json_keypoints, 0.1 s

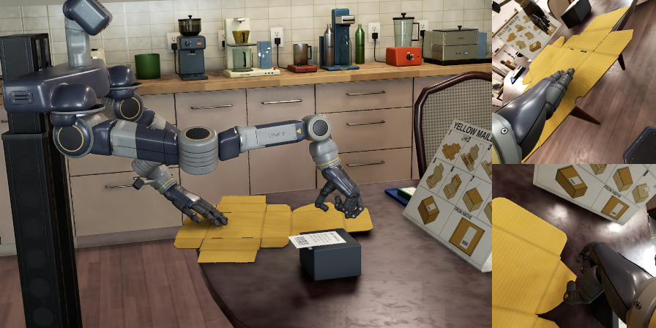R 696 -133 816, -30 4 -95, 94 -14 -30, 27, tips 16 18 106, 16 76 108, 6 44 74, -10 40 66, -21 39 60. L 298 22 726, 13 -5 -99, -93 34 -14, 30, tips 56 -104 75, 27 -143 97, 4 -154 102, -18 -145 98, -39 -121 88. Base. Camera 601 -1784 1368, -7 97 -24, 100 7 -4
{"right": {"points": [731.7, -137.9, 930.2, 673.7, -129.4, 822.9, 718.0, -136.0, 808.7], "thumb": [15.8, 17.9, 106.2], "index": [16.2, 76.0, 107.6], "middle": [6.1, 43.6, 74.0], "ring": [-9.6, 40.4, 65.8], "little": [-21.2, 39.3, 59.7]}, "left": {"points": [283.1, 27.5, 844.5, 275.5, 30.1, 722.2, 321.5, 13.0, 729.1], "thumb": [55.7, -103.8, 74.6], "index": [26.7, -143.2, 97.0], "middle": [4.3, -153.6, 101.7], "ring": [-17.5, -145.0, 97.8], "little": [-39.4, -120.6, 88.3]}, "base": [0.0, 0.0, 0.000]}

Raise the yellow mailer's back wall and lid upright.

{"right": {"points": [733.1, -137.4, 902.6, 676.0, -128.9, 794.8, 720.4, -135.5, 781.0], "thumb": [15.8, 17.8, 106.2], "index": [16.2, 76.2, 107.6], "middle": [6.1, 43.6, 74.1], "little": [-21.0, 39.3, 59.8]}, "left": {"points": [287.1, 27.2, 838.3, 280.5, 29.5, 717.3, 313.1, 17.6, 720.3], "thumb": [55.6, -104.2, 74.8], "index": [26.7, -143.3, 96.6], "middle": [3.5, -138.6, 115.7], "ring": [-17.6, -144.2, 97.4], "little": [-40.0, -123.0, 85.1]}, "base": [0.1, 0.0, 0.000]}
